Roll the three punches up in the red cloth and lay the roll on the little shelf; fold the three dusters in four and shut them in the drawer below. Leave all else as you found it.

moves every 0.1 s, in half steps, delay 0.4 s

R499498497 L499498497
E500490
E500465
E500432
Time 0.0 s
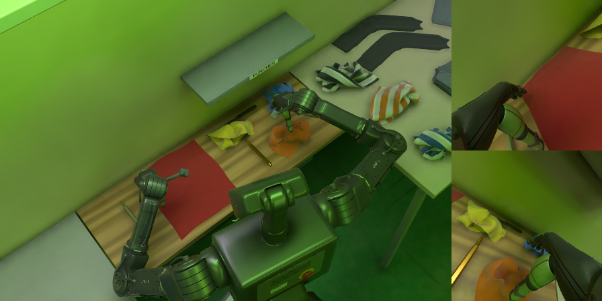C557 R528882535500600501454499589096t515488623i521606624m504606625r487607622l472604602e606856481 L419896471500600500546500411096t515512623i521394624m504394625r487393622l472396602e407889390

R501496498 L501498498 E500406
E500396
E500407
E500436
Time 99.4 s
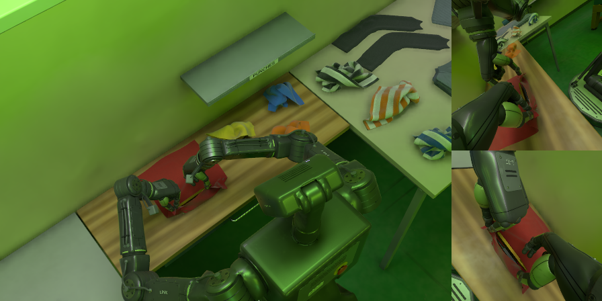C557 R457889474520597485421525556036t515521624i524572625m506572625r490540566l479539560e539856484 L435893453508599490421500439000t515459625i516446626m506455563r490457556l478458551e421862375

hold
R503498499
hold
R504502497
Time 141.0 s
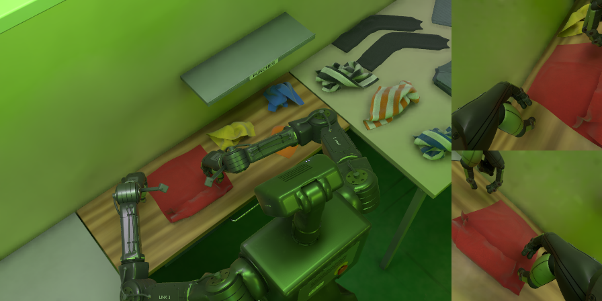C557 R467894486500600500431501572024t515529623i524567625m506568624r490540565l478539559e557843495 L409895468500600500516500401023t515471624i524433625m506433625r490460565l479461558e421863371

R484508548500498500500 L506506526502486501500
R481508549499496502500 L504506525500484500500
R481508549 L504506525500484500500
R480508548502498501500 L504506525500486500500
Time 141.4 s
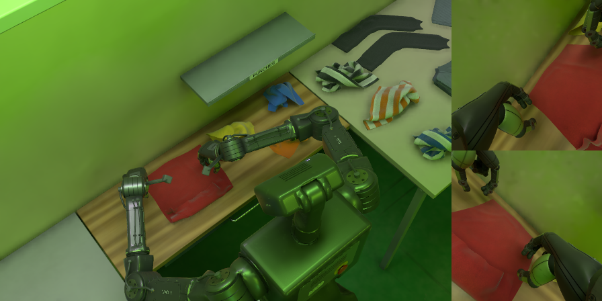C557 R464895497500600500429500570029t515525624i524569626m506569625r490540566l478539560e557842496 L409897474500600500527500404029t515475624i524431626m506431625r490460566l479461560e424864377

R479506546502498501500 L505508524499486502500
R479506541502498501500 L506506522499488502500
R482506536502498501500 L505504519502488501500
R485506526 L502502513502490501500
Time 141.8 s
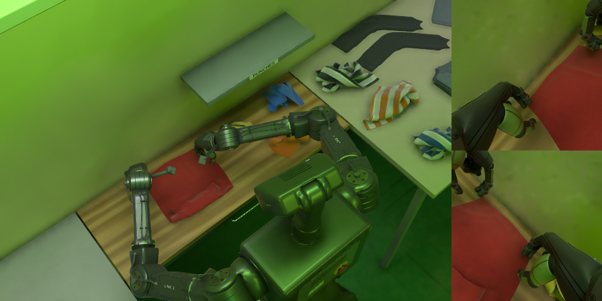C557 R460898508500600500427500569030t515525624i524569626m506569625r490540566l478539560e555842495 L410899480500600500537500407030t515475624i524431626m506431625r490460566l479461560e427864383

R489502519500498500500 L502502508500494500500
R494500510 L502498505
L502498501
R501498498
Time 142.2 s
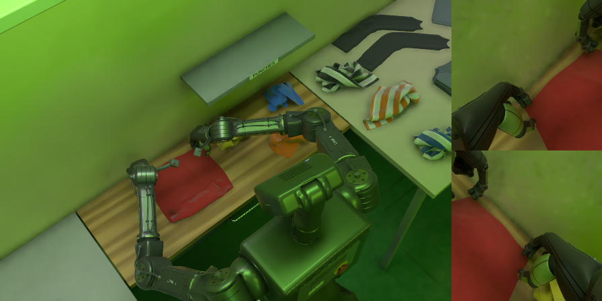C557 R456899516500600500426500568030t515525624i524569626m506569625r490540566l478539560e550842494 L410901484500600500545500411030t515475624i524431626m506431625r490460566l479461560e429864387

hold
hold
hold
R502498497
R500498496 L498498499
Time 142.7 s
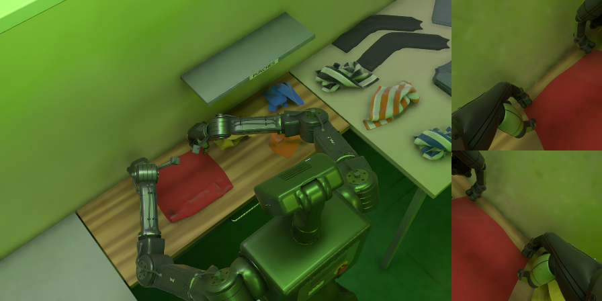C557 R455900517500600500426500567030t515525624i524569626m506569625r490540566l478539560e549842494 L410901485500600500546500411030t515475624i524431626m506431625r490460566l479461560e430864388

hold
R501498498
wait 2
R502506501e496498500 L500506500
R501514503 L498514499
R499518502 L498520499498500499500
R499518502498500499500 L497518501
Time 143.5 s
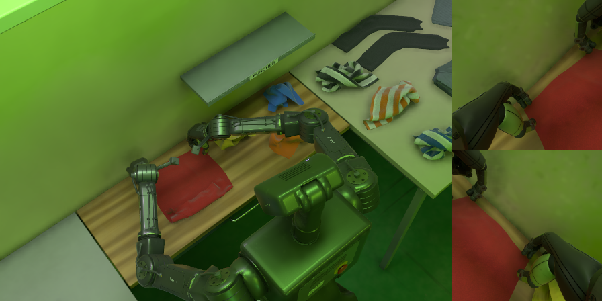C557 R455900517500600500426500567030t515525624i524569626m506569625r490540566l478539560e549842494 L410901485500600500546500411030t515475624i524431626m506431625r490460566l479461560e430864388

R499518502 L499516502
R499516502 L497516501
R502510501 L498510499
hold
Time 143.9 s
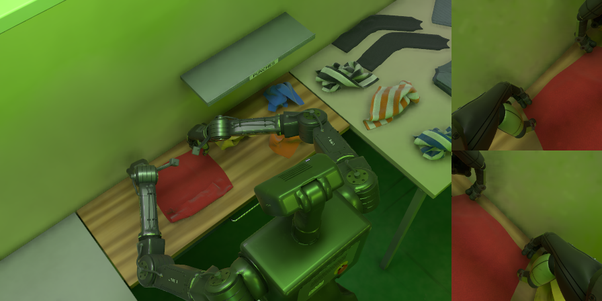C557 R454903518500600500426501567030t515525624i524569626m506569625r490540566l478539560e548843493 L410904485500600499546499411030t515475624i524431626m506431625r490460566l479461560e431865389

R503506499 L501502498498500499500i499500500
hold
Ri500502500 Li499500499
Rt500506500i500496501m500496501 Lt500496500i500506500m500505500
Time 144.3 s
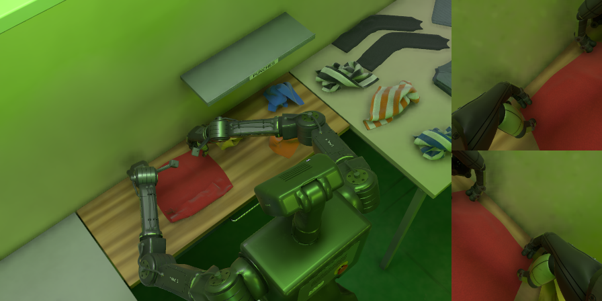C557 R454905518500600499426501567029t515525624i523568625m506569625r490540566l478539560e547844493 L409907486500600499546499411030t515475624i524431626m506431625r490460566l479461560e431865389

R505506498499500497500 L500502496i500505500
R506506497i500496500m500495500 L501502494t500496500m500505500
R508508493t500505500i500493500m500494500 L502502492t500496500i500506500m500505500
R510508494t500505500i500493500m500494500 L505502491m500505500
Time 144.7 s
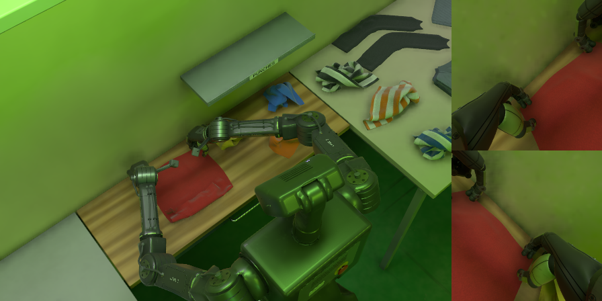C557 R454905519500600499426500567029t515525625i523568625m506569625r490540566l478539560e547844493 L409907486501600499546499411029t515475624i523431625m506431625r490460566l479461560e431865390

R510506494i500494500m500495500 L505502491t500497500i500506500m500505500
R510508494t500505500i500492499m500494500 L502502492t500496500i500506500m500505500
R508508493t500505500i500493500m500494500 L502502492i500506500m500505500
R510506494t500505500i500493500m500494500 L502502492t500496500i500507499m500505500
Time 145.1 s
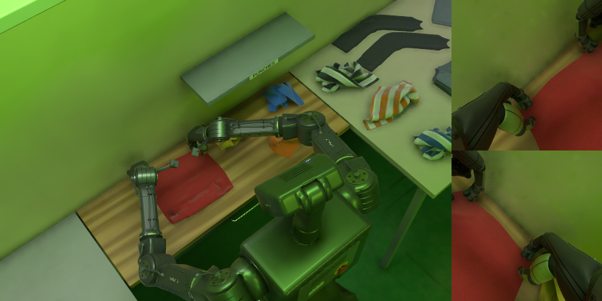C557 R454905518500600499426501567015t515532625i524562626m506562626r490540566l478539560e548844493 L409907485501600499546499411017t515470624i524438626m506438625r490460566l479461560e431865389

R510506494t500505500i500493499m500494500 L502502492t500496500i500507499m500505500
R508508493t499505500i499493498m500494500 L502502492t500496500i499507499m500505500
Rt499506500m500494500 Lt500496500i499505499m500505500
R506506497 Lt499496500i499504499m500505500
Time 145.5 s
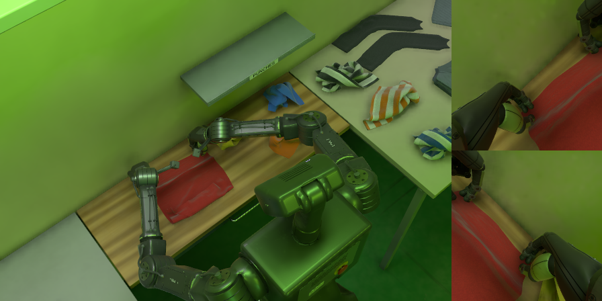C557 R455905517500600499426501567001t515538625i524554626m506555626r490540566l478539560e548844493 L410907484501600499546499411007t515466624i524444626m506444626r490460566l479461560e431866388

Rt501505498i499496499m499497499 Lt499495500
Rt501515495i497492497m499493496r500500498l501500498 Lt500494500
Rt502524491i496489496m498489494r500500497l501500497 Lt500493499
Rt502527489i496489495m498488493 Lt500492499
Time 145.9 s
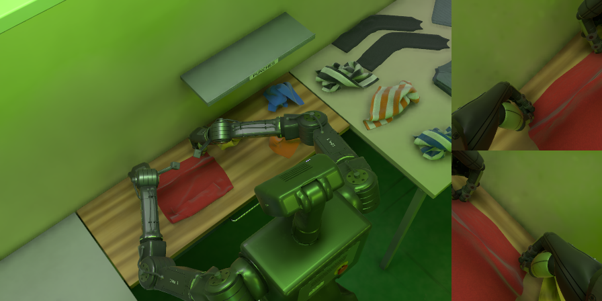C557 R455905517500600499426501567000t515541626i524549625m507548626r490540566l478539560e549844493 L410907484501600499546499411000t515462624i524451625m506451625r490460566l479461560e431866387

Rm497489494r500500497l501500497 Lt500492497i499503499m500504498
Rr500500497 Lt501484494i498507497m499508496r500500497l500500498
Rr500500497l500500498 Lt502477490i496511496m498511494l501500497
R505500498r500500497l500500498 L503496495t502476489i496511495m498512493r500500497
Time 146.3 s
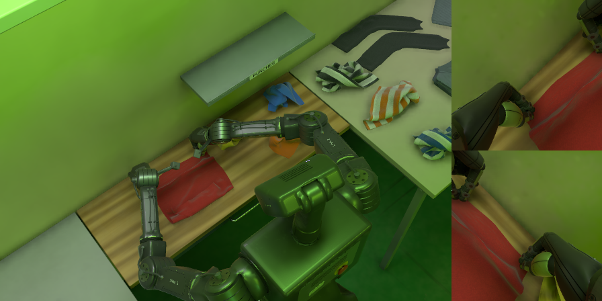C557 R456905517501600499426501567000t516542626i523548625m508547626r490540564l479539558e549844493 L410907483501600499546499411000t515460626i524451625m506452626r490460566l479461560e431866387

R507492495l500500498 L504488493t502477490r500500497l501499497
R507482495r500501497l500501498 L504478493m497510494r500500497
R507472495l500501498 L507470492m498510494r500500497l500500498
R507472492 L505472491r500500497l500500498
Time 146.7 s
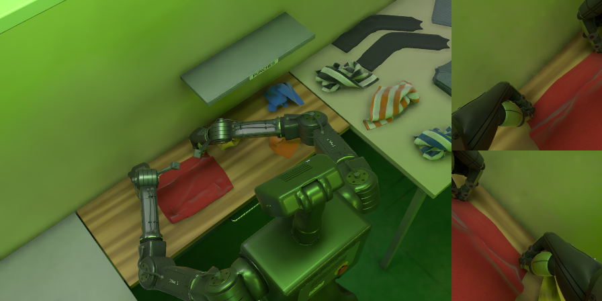C557 R455905517501600499426501567000t516543625i524549625m508547626r490540560l479539555e549844493 L410907483501600499546498411000t516458625i523452625m508453625r490460564l479461557e431866387

R507476492r499501499l500501499 L505476491l500500498
R503482495t499501499i500502500m499503500r499502500 L504482493t499499499i501498500m499496500r500498499l500499499
R504486497r500500503l500500503 L504486497r500499503l500500502
Rt499501499r500499506l501499505 L503492499t499496499i500500499m499498500r500500505l500501504
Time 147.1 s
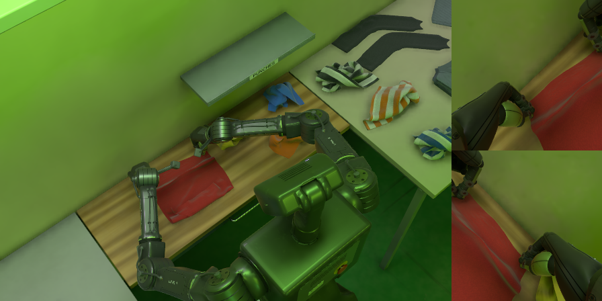C557 R457902516501600499426502567000t516543625i524549625m508547626r491541557l479540552e551842494 L411903482501600499546498411000t516458625i523451625m507454625r490460560l479460555e430866386

Rt500508497i499496499m499498498 Lt500490497i498505498m499503498r500500499l500499500
R501496498r500501499l500500499 Lt500494498i499503499m499502499l501499498
Rt500504499i499497499m500499499r500501498l500500498 Lr500499498
Ri499498499r500500499l500500499 Ll501500500
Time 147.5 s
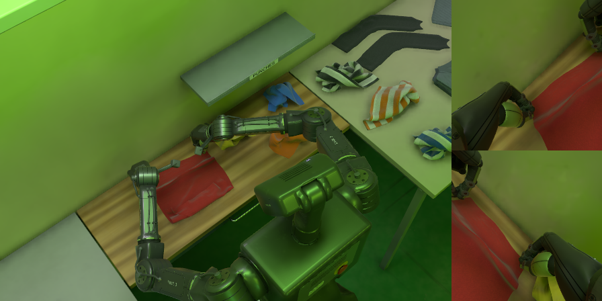C557 R457899515501600499426502567000t516542625i524551626m507550626r490541559l478541553e552841495 L412900481501600498546498411000t516458624i524449625m507450625r490459560l479460555e429865386

Rr500499502l500500502 Lt500496498m500501499l500500501
Rm500499500
Rr500500502l501500502 Lt500496499r499500501
Rt500503498m499500499 Lm500501500
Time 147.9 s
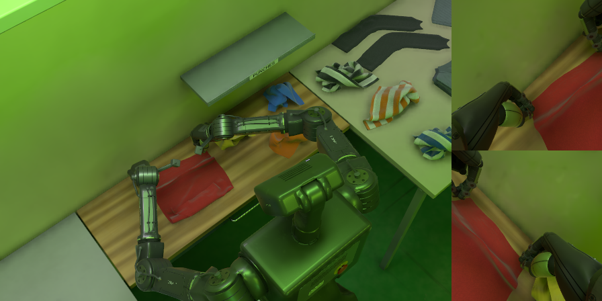C557 R457898515501600499426502567000t516543625i524551626m506550625r490542560l478540554e552841495 L412900481501600498546498411000t515457624i524449625m506450625r490458559l479459554e429865386

Ri500498499m499500499r500500501
hold
Rt500505499i499497499m500499500r500500499
R501498498500494500500t500501500i499500500m500502501r499500500 L501498498500504500500t500499499i500499500m500498500r500501501l501501501
R501500498499488502500t500492500i501508500m501510501r500500501l500499501 L501498498502512501500t500509500i501491501m500490500r500501503l501501503
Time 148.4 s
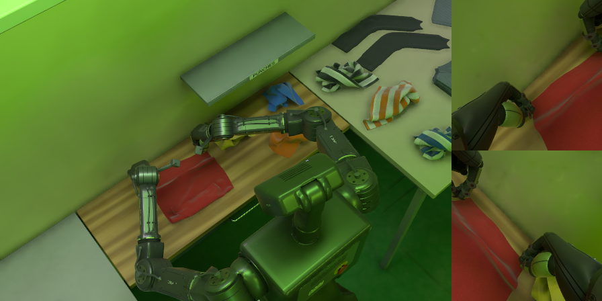C557 R457898515501600499426502567000t516543624i524551626m506550624r490541563l479540557e552841495 L412900481501600498546498411000t515457624i524449625m506450625r490458560l479459555e429865386

R501500498501480503500t500483500i501511500m501515501r500500502l500500502e507492504 L501498498502522501500t500517501i500485501m500481502r500502504l500501504
R501498498501472503500t500483500i499511499m501516500r500500502l500500502 L503498499502528501500t500517500i500489499m500484500l500501504
R499496497501468503500i499512500m500510500r500500502l500500502 L503498499503530499500i499490500r500500502l500500502
R499500497501468503500 L501500498504530500500i499494500r500499502
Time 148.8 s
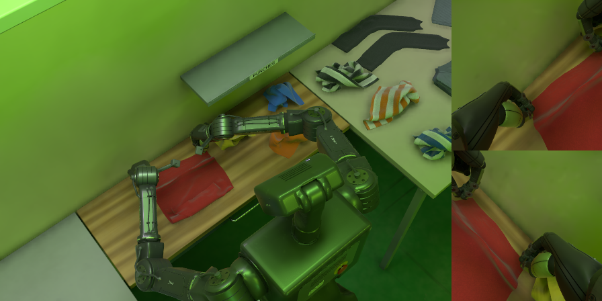C557 R457899515501600499423502564000t515542624i524553626m506553625r490541563l479540557e552841495 L412900481501600499543499410000t515459624i524447626m506447625r490459562l479460556e429865385

R499500497501470503500 L500498500504532500500
R501500498501470503500 L503498499503532499500
R499500497500468504500 L503498499503530499500
R499500497500468504500 L503500499503530499500
